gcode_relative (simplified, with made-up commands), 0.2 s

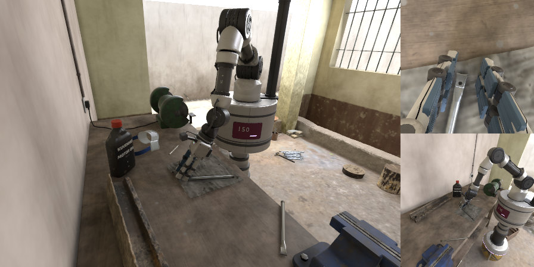R 460 -289 920, 9 -49 -87, -98 -17 0, 34. Camera 1143 -194 1392, -91 -4 -41, -5 100 2

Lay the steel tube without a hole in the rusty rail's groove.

G91 G1 X7.9 Y12.4 Z21.9 A-0.4 B-0.2 C0.5 S34.0
